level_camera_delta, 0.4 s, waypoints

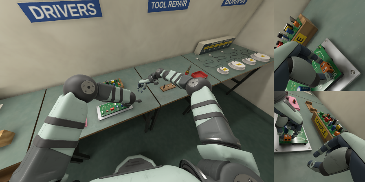R 26 544 475, -25 90 -36, -93 -12 35, 4, tips 13 27 104, 13 51 106, 6 37 62, -9 34 55. L -84 609 397, 0 100 1, 39 1 -92, 12, tips 12 -21 105, 13 -54 106, 5 -38 53, -9 -36 47. Base. Camera 651, 0 76 66, 100 0 0

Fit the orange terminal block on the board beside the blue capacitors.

R499500500500500500501t500500500i500500500m500499500r500500500 L500497500500500500507t500505500i500494500m500500501r500500501 B500500500
